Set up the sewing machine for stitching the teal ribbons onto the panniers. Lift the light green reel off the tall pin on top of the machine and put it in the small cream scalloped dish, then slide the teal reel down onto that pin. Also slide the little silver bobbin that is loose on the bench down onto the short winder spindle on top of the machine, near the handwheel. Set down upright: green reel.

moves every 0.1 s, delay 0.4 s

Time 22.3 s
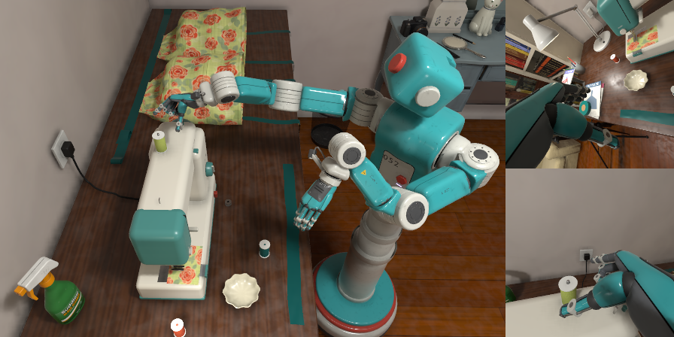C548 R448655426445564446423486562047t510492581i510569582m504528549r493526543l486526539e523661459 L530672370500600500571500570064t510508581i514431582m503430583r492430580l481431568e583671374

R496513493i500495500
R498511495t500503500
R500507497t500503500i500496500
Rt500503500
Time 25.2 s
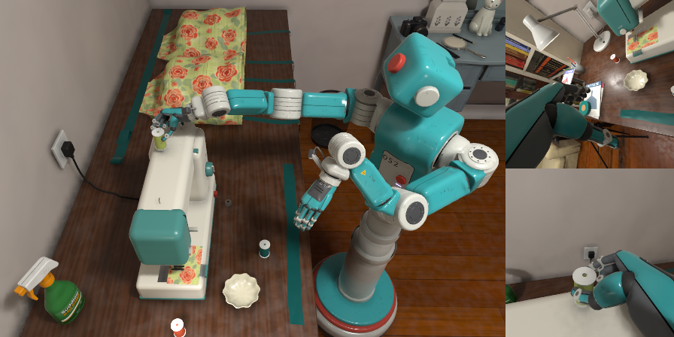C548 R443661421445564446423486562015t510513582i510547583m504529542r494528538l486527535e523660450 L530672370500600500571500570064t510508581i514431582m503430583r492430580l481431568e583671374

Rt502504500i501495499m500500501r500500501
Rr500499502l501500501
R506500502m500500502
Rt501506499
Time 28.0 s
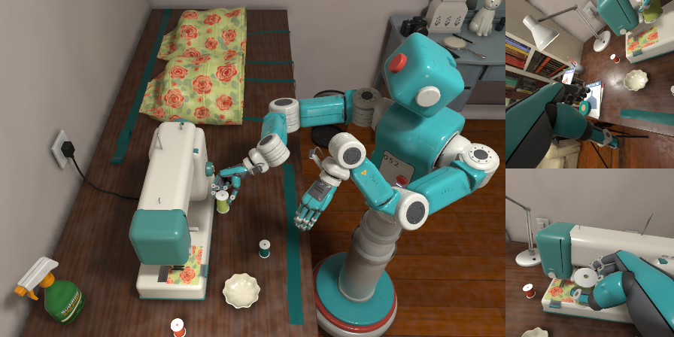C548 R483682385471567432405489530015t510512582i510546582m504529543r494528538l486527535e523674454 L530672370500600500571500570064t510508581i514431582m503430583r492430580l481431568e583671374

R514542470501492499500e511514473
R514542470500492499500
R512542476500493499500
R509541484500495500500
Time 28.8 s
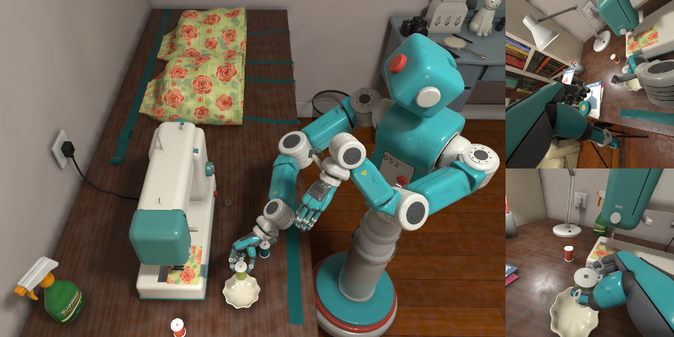C548 R493719360490569428401493508015t510513581i510546582m504529544r494528538l486527535e531689435 L530672370500600500571500570064t510508581i514431582m503430583r492430580l481431568e583671374

R502501502
hold
hold
hold
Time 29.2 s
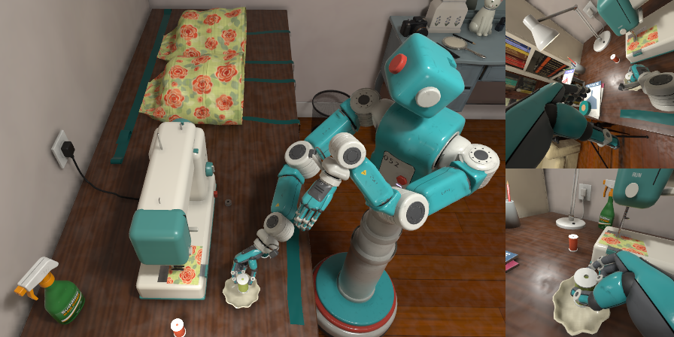C548 R493728358491569428400493506015t510513581i510546582m504529544r494528538l486527535e536693431 L530672370500600500571500570064t510508581i514431582m503430583r492430580l481431568e583671374

hold
R502498501
R500497501
hold
R502498502
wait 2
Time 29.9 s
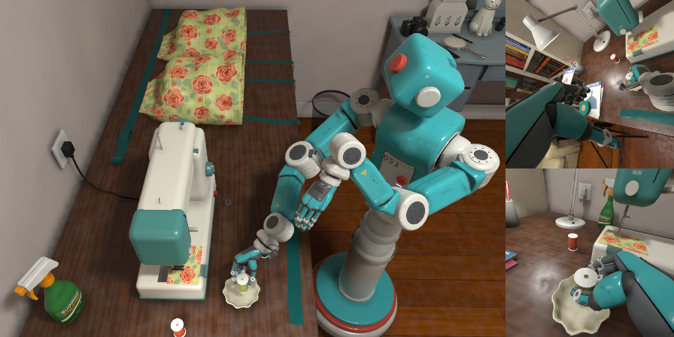C548 R493729358491569428400493506015t510513581i510546582m504529544r494528538l486527535e536693430 L530672370500600500571500570064t510508581i514431582m503430583r492430580l481431568e583671374

R502500501
R503502501
R503503501
R503504502500500501500
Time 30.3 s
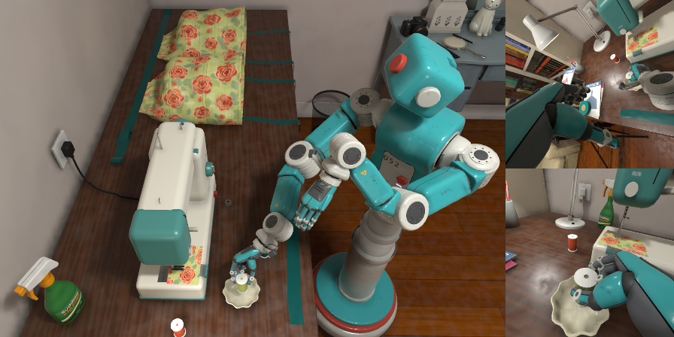C548 R493728358491569428400493506015t510513581i510546582m504529544r494528538l486527535e536693430 L530672370500600500571500570064t510508581i514431582m503430583r492430580l481431568e583671374

R503504502
R502504501
R502504501
R503504501500500501500
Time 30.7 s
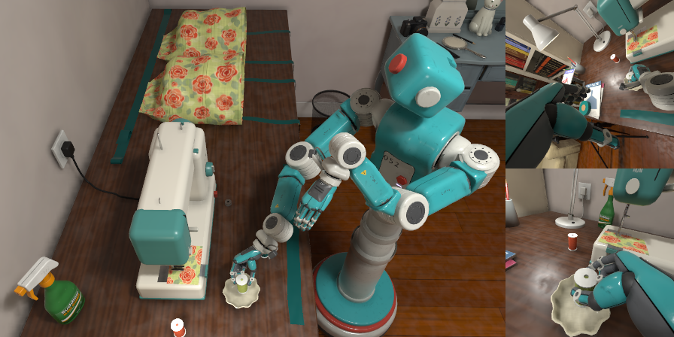C548 R493729358491569428400493506015t510513581i510546582m504529544r494528538l486527535e536693430 L530672370500600500571500570064t510508581i514431582m503430583r492430580l481431568e583671374

R503504502
R503504502
R503504502
R503504502500500501500
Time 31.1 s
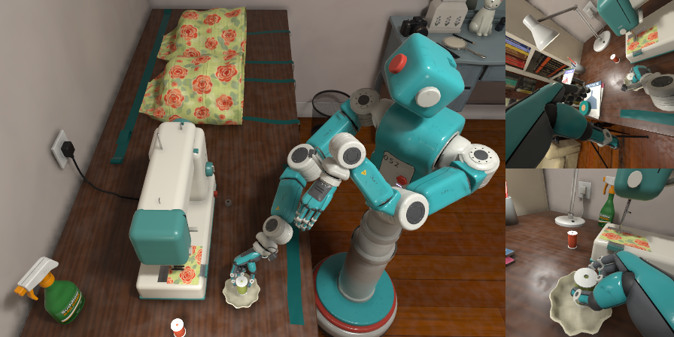C548 R493732358490569428400492506015t510513581i510546582m504529544r494528538l486527535e538694429 L530672370500600500571500570064t510508581i514431582m503430583r492430580l481431568e583671374

R503504502
R503504501
R503503501
R503501502t500507499i500494499r500500501l500500501
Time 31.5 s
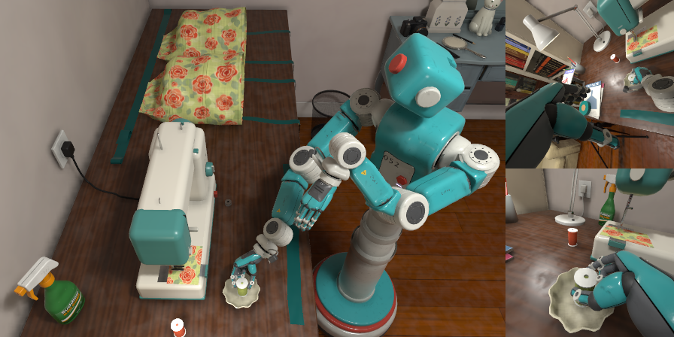C548 R493734358490569428401492506015t510513581i510546582m504529544r494528538l486527535e539695428 L530672370500600500571500570064t510508581i514431582m503430583r492430580l481431568e583671374

R503497502t499508499i500493499
Rr499500500
Ri501492498m500500499l500500499
hold
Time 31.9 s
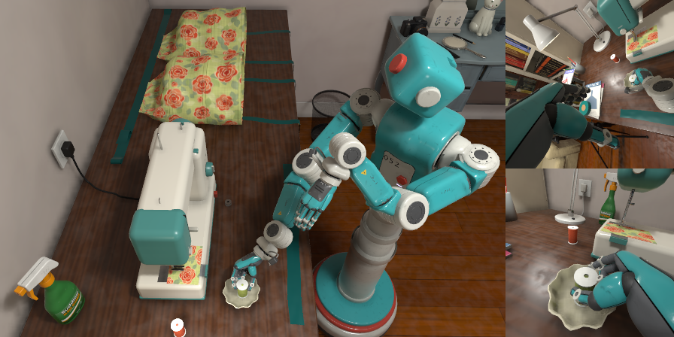C548 R493736358489568428401491506015t511513581i511546582m504529544r494528538l486527535e541695426 L530672370500600500571500570064t510508581i514431582m503430583r492430580l481431568e583671374

hold
hold
Rt500504500i500496500
Rt500501500i499500500
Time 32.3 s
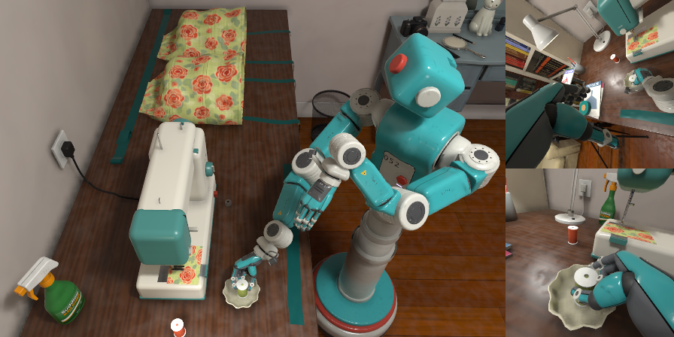C548 R493736358489569428401491506014t510513582i510545582m504529543r493527539l486527535e540696426 L530672370500600500571500570064t510508581i514431582m503430583r492430580l481431568e583671374

Rt500498500i500502500
Rt500496500i500504500
Rt500492500i501509500m500500502r500500501l500500501
Rt500494500i500509500m500500504r500500502
Ri500506500l501498502
Rm500500503r500500502l501499502
Rm500499503l501499502
Rr500500501
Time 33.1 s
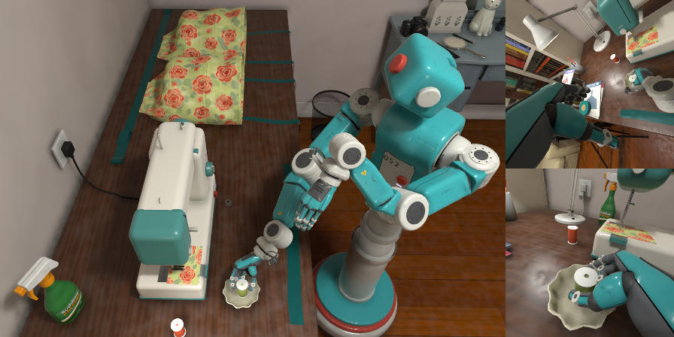C548 R493736358489569428401491506024t510507582i510553583m504529544r493527539l485527535e540696426 L530672370500600500571500570064t510508581i514431582m503430583r492430580l481431568e583671374

Rm500500501r500500501l500500501
Rr500500501l500500501
Rr500500501
Rl500500501
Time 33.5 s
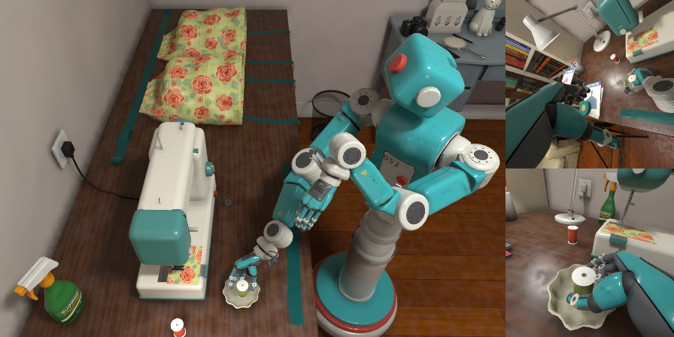C548 R493736358489569428401491506028t510505582i510556583m504529548r493527541l486526538e540696426 L530672370500600500571500570064t510508581i514431582m503430583r492430580l481431568e583671374

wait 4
R503498503
hold
hold
hold
R503490505
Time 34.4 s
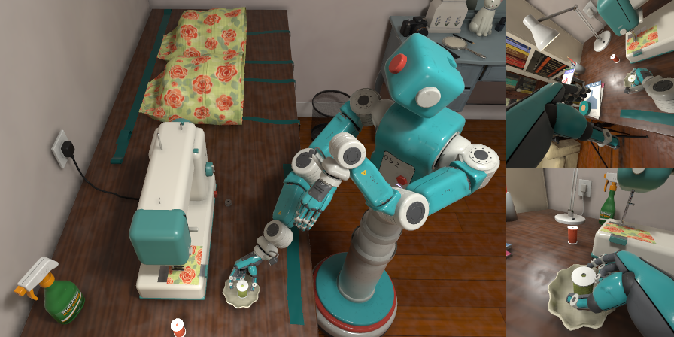C548 R493736358489569428401491506028t510505582i510556583m504529549r493527543l486526539e540696426 L530672370500600500571500570064t510508581i514431582m503430583r492430580l481431568e583671374

R504481509
R508473517
R513471523499501501500
R520478530497502503500
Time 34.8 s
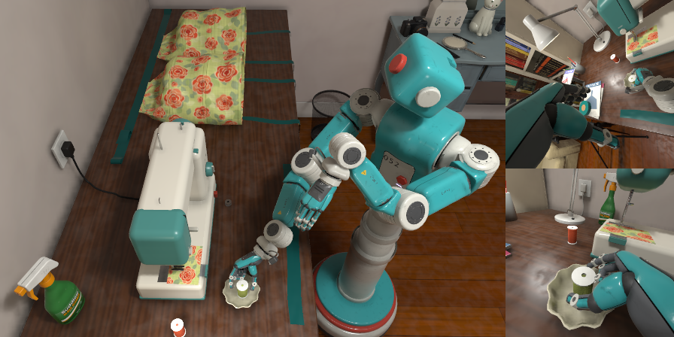C548 R493736359489569428401491506028t510505582i510556583m504529549r493527543l486526539e540696427 L530672370500600500571500570064t510508581i514431582m503430583r492430580l481431568e583671374

R526488536494504504500e495507541
R527498540493504505500e500508541
R525505542494503505500e504507540
R522509543495502504500e506505538
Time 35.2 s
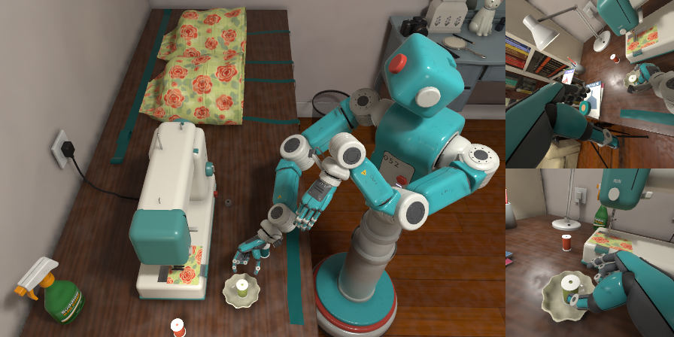C548 R496725366487568428401490508028t510505582i510556583m504529549r493527543l486526539e533696439 L530672370500600500571500570064t510508581i514431582m503430583r492430580l481431568e583671374

R519510542496502503500e507502536
R516510536497502502500e507499529
R513509530497502502500e506498522
R510507520
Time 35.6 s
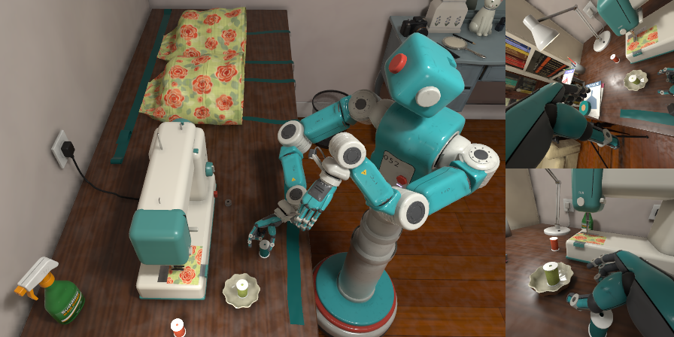C548 R506725384479560423402484514028t510505582i510556583m504529549r493527543l486526539e532699458 L530672370500600500571500570064t510508581i514431582m503430583r492430580l481431568e583671374

R506504512499501501500
R503501506
R502500503
hold
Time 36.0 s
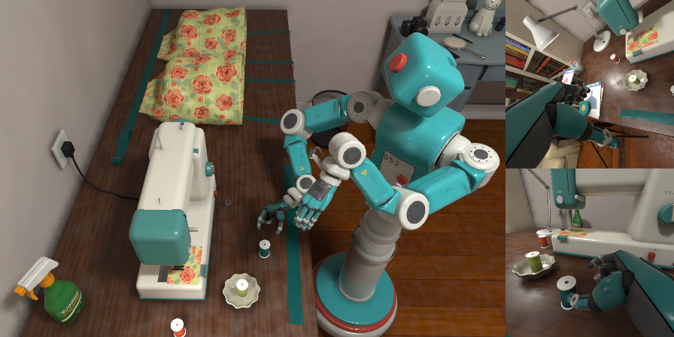C548 R511730398475556421403482518028t510505582i510556583m504529549r493527543l486526539e535698471 L530672370500600500571500570064t510508581i514431582m503430583r492430580l481431568e583671374

hold
hold
hold
hold
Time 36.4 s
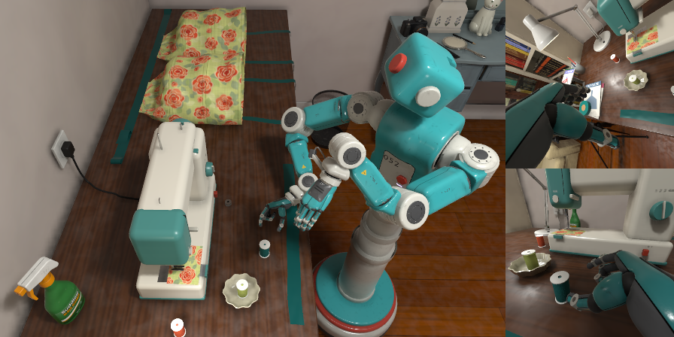C548 R512730401474555421404481519028t510505582i510556583m504529549r493527543l486526539e536698474 L530672370500600500571500570064t510508581i514431582m503430583r492430580l481431568e583671374

R501500499
R500500498
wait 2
R501501500
R499506495
R497511489
R497514486
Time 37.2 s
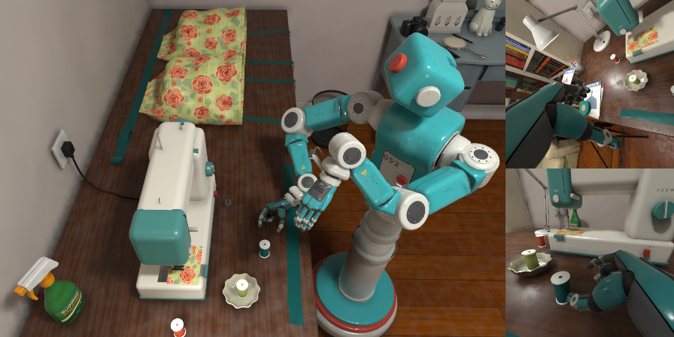C548 R512731400474555421404481518028t510505582i510556583m504529549r493527543l486526539e536698473 L530672370500600500571500570064t510508581i514431582m503430583r492430580l481431568e583671374

R497514486
R497514487e508514485
R497513488t500502500i500498500r500499501e510515486
R498512490t500508500i500493500r500499500e510514487
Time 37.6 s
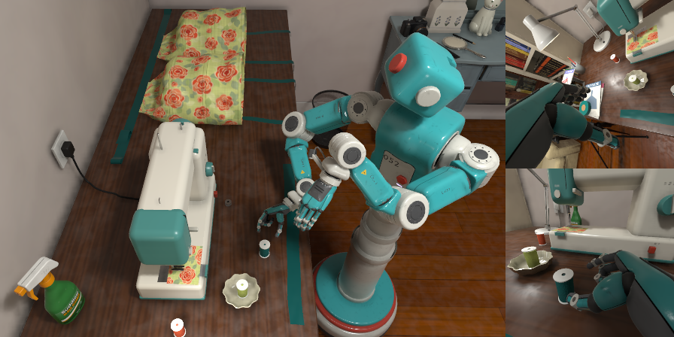C548 R511734397474555421404481519028t510505582i510556583m504529549r493527543l486526539e536700471 L530672370500600500571500570064t510508581i514431582m503430583r492430580l481431568e583671374

R498510491t500501500i500499500r500500501e509511488
R500506495t500507500i500494500r501500500e506507492
Rt500499500i500501500
hold
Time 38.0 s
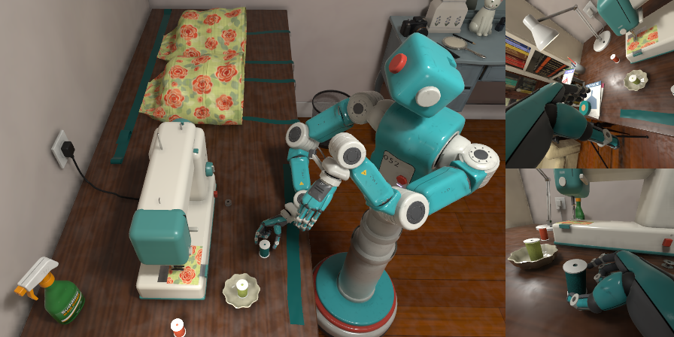C548 R509740391474555421404481518026t510506582i510555583m504529549r493527543l486526539e540706465 L530672370500600500571500570064t510508581i514431582m503430583r492430580l481431568e583671374

Rt500504500i500495500
Ri500495500r499500500
R501499500i500495500
Rt500501500i500499500
Rt500505499i501493499
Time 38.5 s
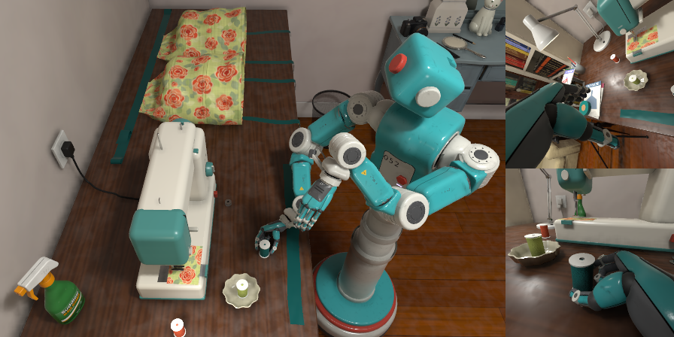C548 R508743389474555421404481518021t510510582i510552583m504529549r494527543l486526539e542709463 L530672370500600500571500570064t510508581i514431582m503430583r492430580l481431568e583671374

Rt500511498i501487497m500500498r500500498l500500498
Rt501514497i502485496l501500498
Rm500500498
Rt501516496i502485496m500500498r500500498l501500498
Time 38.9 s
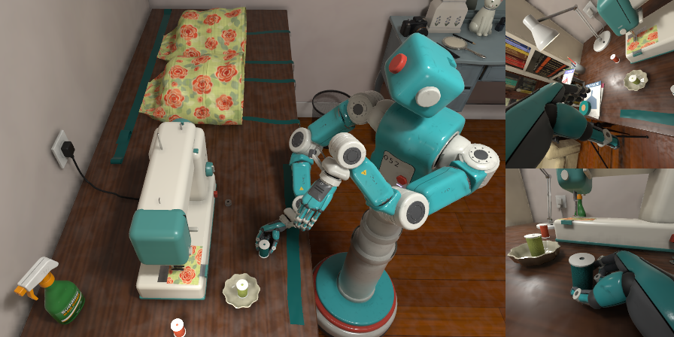C548 R508743389474555421404481519016t510513582i510549583m504529549r493527543l486526539e542709463 L530672370500600500571500570064t510508581i514431582m503430583r492430580l481431568e583671374

Rm500500498
Rm500500498r500500498
R501498500m500500498r500500498l500500498
R501491500
